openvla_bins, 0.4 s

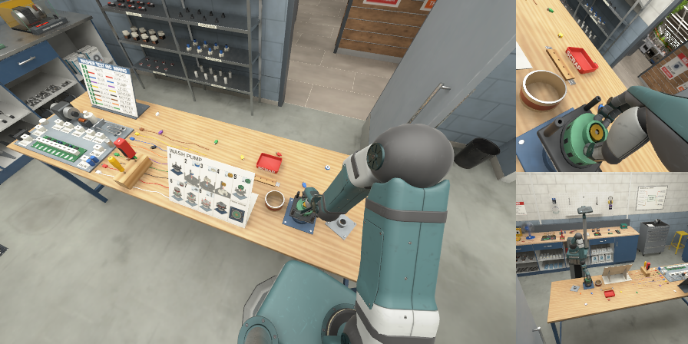R 212 140 849, 0 56 83, 3 -83 56, 35, tips 15 19 124, 24 68 125, 6 68 126. Base. Head 35 56. Camera 915, 0 -56 -83

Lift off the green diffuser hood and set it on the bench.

128 120 116 128 128 128 48 128 133 126 128 126 127 128 126 127 128 128 128 128 128
